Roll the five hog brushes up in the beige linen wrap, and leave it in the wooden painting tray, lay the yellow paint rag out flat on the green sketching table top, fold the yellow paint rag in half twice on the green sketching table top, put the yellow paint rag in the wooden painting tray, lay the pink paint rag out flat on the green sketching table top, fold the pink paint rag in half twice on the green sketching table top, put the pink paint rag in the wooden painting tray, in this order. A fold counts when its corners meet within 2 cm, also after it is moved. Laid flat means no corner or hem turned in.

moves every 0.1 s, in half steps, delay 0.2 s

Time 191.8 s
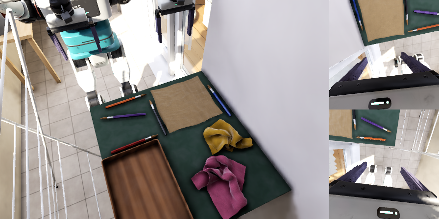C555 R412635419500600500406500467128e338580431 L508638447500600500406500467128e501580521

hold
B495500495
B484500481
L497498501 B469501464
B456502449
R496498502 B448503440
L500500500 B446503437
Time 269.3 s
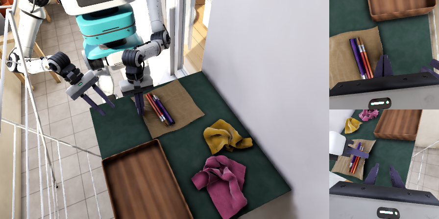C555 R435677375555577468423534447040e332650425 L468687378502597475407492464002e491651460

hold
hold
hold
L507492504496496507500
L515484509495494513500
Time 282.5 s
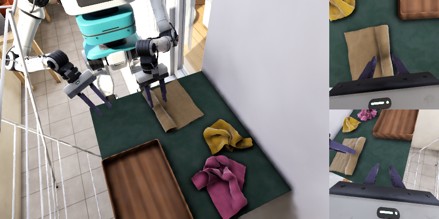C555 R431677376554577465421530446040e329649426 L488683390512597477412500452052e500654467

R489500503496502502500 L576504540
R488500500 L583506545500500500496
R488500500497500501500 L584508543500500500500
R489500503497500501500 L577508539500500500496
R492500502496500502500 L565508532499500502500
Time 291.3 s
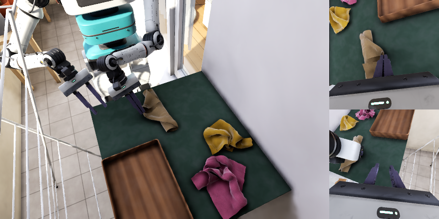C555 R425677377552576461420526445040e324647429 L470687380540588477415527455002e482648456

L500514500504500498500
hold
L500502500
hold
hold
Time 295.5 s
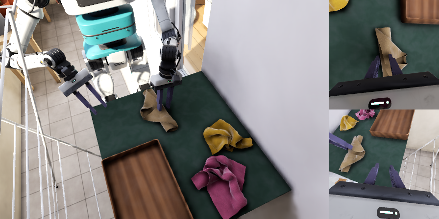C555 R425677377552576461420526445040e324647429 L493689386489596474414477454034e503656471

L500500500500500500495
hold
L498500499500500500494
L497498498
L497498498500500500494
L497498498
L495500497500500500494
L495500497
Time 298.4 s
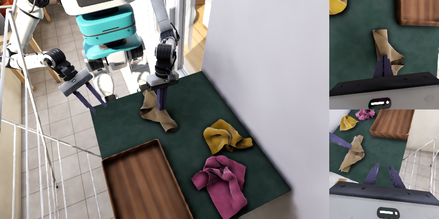C555 R425677377552576461420526445040e324647429 L490685383491596473414479453002e501655469

L501482494499498495500
hold
L500496500
hold
L500500500
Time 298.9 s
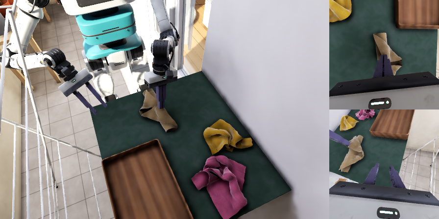C555 R425677377552576461420526445040e324647429 L491681382495596472414482453002e501653466

L499500497499500497500
L496492491500500496500
L490482482501500491500
L487478476502500489500
L487480471500500488500
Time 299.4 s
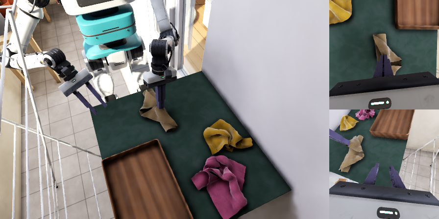C555 R426677377552576461420526445040e324647429 L490680382497596472413484453002e501652465

L486484469499500490500
L488490465499500490500
L487494462499500490500
L487498460499500490500
L485502459499500490500
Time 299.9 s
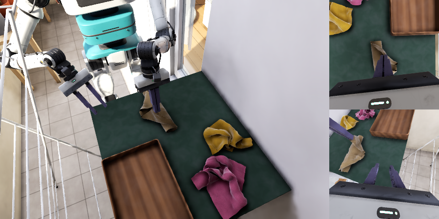C555 R425677377552576461420526445040e324647429 L487675373507596473412493453002e497646457

L486508461498500492500
L486516464496500491500
L488522465496500491500
L489524468496500491500
L489528472498500492500
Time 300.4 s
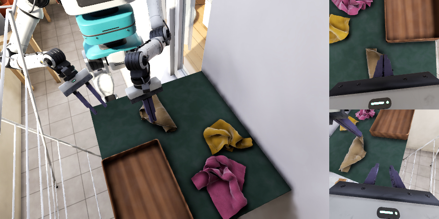C555 R425677377552576461420526445040e324647429 L483677363515595472412500453002e491639450

L490530478498500492500
L492530482498500492500
L495530485499500495500
L496528491500500496500
L497526493500502496500
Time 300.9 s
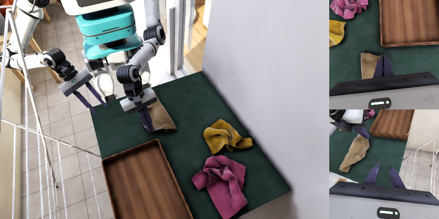C555 R425677377552576461420526445040e324647429 L480686355524592470412507452002e485636447

L499520495499502495500
L499512497
hold
hold
hold
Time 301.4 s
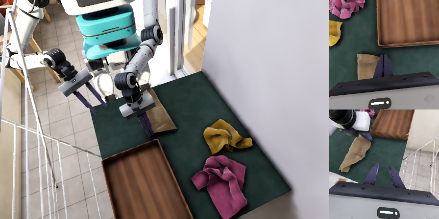C555 R425677377552576461420526445040e324647429 L480691354527591470412510453002e482635446

L493502496
L489504491e495482488
hold
L499500497500500500516
hold
hold
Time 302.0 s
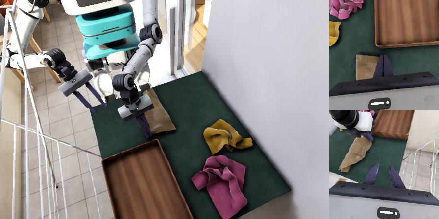C555 R425677376552576461420526445040e324647429 L478692352527591470412511453002e481633445

hold
hold
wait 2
L499482502500500500504
L497464505500500500508
L496456507
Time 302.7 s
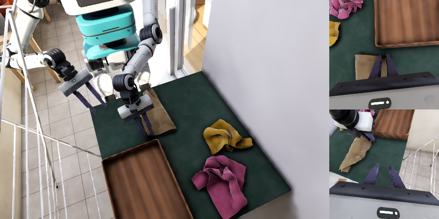C555 R425677377552576461420526445040e324647429 L478692352527591470412510453018e481633445

L498460511500500500503
L507466516497500505500
L521472524492502509500
L541476536489502510500
R502500501499500502500 L557478545489502510505
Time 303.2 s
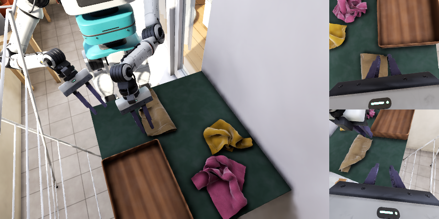C555 R425677377552576461421526445040e324647429 L478681355525591469412508453029e485634446

R509500505500498507500 L557484541492502509500
R520498510502494513500 L550488534496502507500
R535496511502492515500 L545490529497500505500
R553494517504490516500 L545492529495500504503
R567490524504490516500 L546494532494500506500
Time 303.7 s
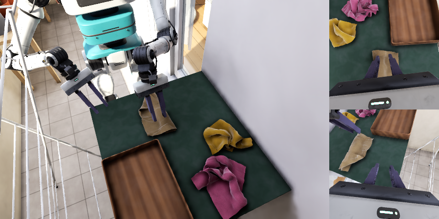C555 R427677377550578462420523444040e328648426 L490676364517590460411497455034e500646458

R575490526502492515500 L546494532494502506500
R581490527503492514500 L546492532497502505500e540510538
R588490529503492514500 L548492533497500505503
R586490528502492515500 L556494538493500508500
R583490528502492515500 L565496548490502508503
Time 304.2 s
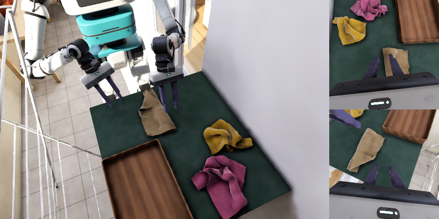C555 R446674384539586469423513438040e354651415 L504674374512589456411490456037e510650468

R575494526503492514500 L568496550492504502500
R566498523503490514500 L562500548497502493504
R556502519503492514500 L557500545499502490500
R551508516503496511497 L555500544499502490503
R549516515501498510500 L549500539498502492500
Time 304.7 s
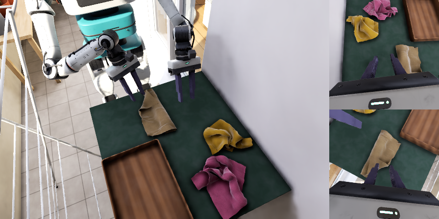C555 R468673391528592474427504432040e382646410 L520672386509586450410485459047e521654484

R547524514501496510495 L538500530498502492500
R543526514501496510500 L523500516
R538526514501496510500 L508500507501500498500
R533522510501496510500 L500500500
R528518507502498508500
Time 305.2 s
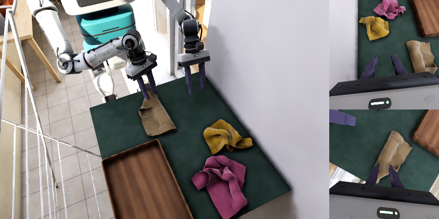C555 R480677395519595477429497429035e399641412 L532672395514584448409491461050e527654495

R516510505501498505500
hold
hold
hold
R498510496498504499500
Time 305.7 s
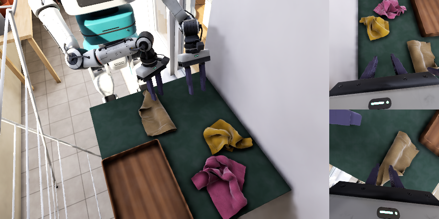C555 R487681397512597479431493428035e407637415 L532672395514584448409491461050e527653495

R497520493500506500500
R497522493500506500500
R497520493500506500500
R498516496500504500500
R499512497
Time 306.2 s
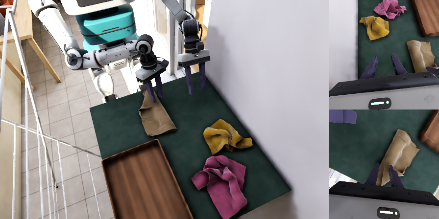C555 R486685396512597478429493430035e406639416 L532672395514584448409491461050e527653495

R500508500e496498495
R500506500
hold
hold
hold
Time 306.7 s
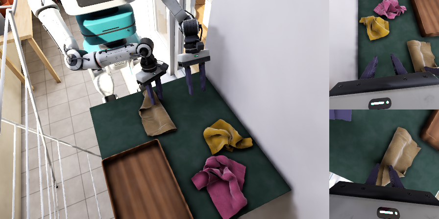C555 R486688395511597478428493431035e405639415 L532672395514584448409491461050e527654495

R498500499500500500495
hold
R497500498500500500494
R498500496
R496500495500500500494
hold
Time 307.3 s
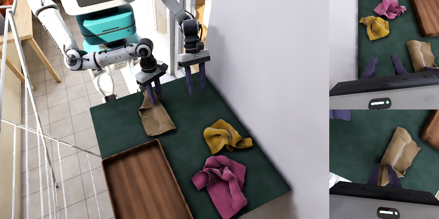C555 R485688395511597478428493431029e405639415 L532672395514584448409491461050e527654495

R495500497500500500494
R495500497
R496500495500500500495
R498500496
R496500495500500500496
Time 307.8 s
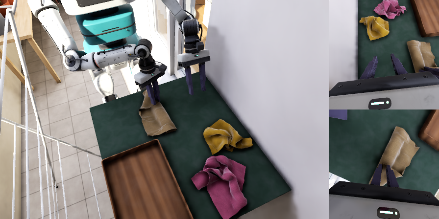C555 R484688394512597478428493431012e404640415 L532672395514584448409491461050e527654495

R496500495
R497500498500500500497
R498500499
hold
hold
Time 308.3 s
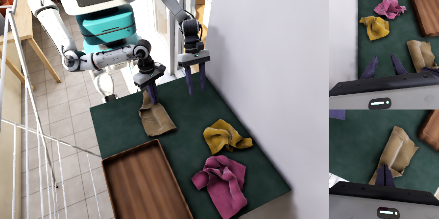C555 R483688393512597478428493431002e403640414 L532672395514584448409491461050e527654495

R500500500500502500497
hold
R500500500500500500500
R500500500500498500504
hold
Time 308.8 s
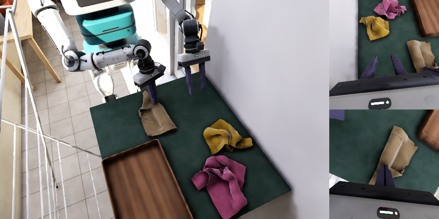C555 R483687393512597478427493432002e403640414 L532672395514584448409491461050e527654495

hold
R496492502499502497500
R491482507500504496500
R489474510501504494500
R488472512500502493500
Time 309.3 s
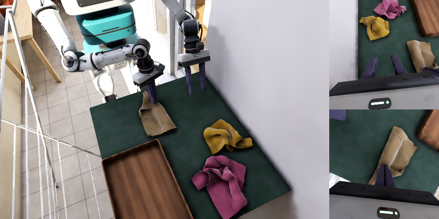C555 R483686393513597477427494432002e402640414 L532672395514584448409491461050e527654495

R488474509499502495500
R490480508500502496500
R495488504
hold
R500500500
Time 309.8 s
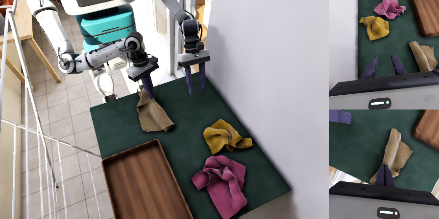C555 R480680396518596477425498434002e398642413 L532672395514584448409491461050e527654495

hold
hold
hold
R495508497501502498500
R490516494
R488522493501500498500
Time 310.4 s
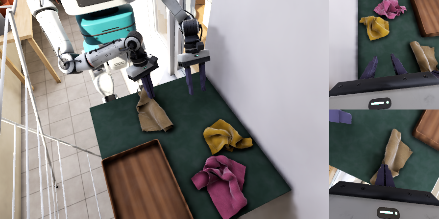C555 R480680396518596477425498434002e398642413 L532672395514584448409491461050e527654495

R487522495
R487518495
R491514495501500498500
hold
R498502499500500500520
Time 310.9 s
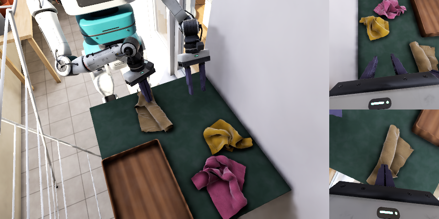C555 R476685394519596478425499434002e393645413 L532672395514584448409491461050e527654495

hold
hold
hold
hold
hold
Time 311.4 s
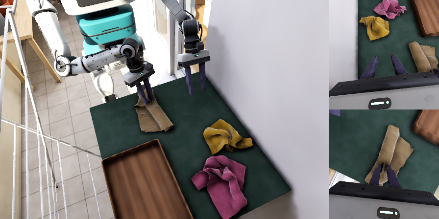C555 R476686394519596478425500434022e392645413 L532672395514584448409491461050e527654495

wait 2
R501492503500500500504
R500482507500500500508
R500476507
R500476507500500500512
R500478507
R501482505
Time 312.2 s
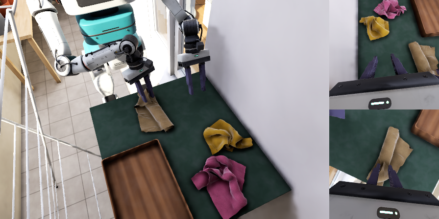C555 R476682395519596478425500434034e393645413 L532672395514584448409491461050e527654495

R502490504
hold
R500500500
hold
R500500500500502500497
R502504501498510508497
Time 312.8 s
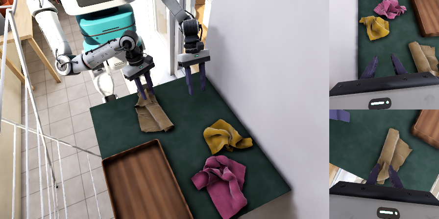C555 R476679396519596478425500434034e394643413 L532672395514584448409491461050e527654495

R507508504495518516500
R510510506494520518500
R509510508494522518497e549470508
R504512505495522520500e546462501
R501512503494520518500e540464503
